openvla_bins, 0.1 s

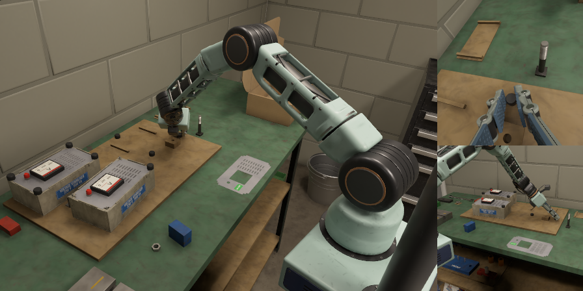R -145 -52 1285, -1 24 97, 100 7 -1, 18. Base. Camera 691, 5 -84 -53

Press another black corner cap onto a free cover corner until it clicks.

123 124 116 129 122 124 0 128 128 128
